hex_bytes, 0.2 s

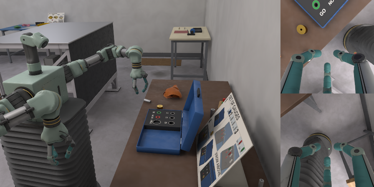R -337 588 755, -1 100 0, -93 0 -36, 39, tips 0 -28 146, 24 14 147, -24 14 147. L -31 597 1403, 5 100 -7, -45 -4 -89, 35, tips 0 26 146, 22 -13 146, -22 -13 146. Base. Camera 735, -2 40 92, 100 4 0

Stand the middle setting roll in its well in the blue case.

800800800800800800B938008008008008008008008008007E77158207A68D3675BE1800800800800800800800800800800800800
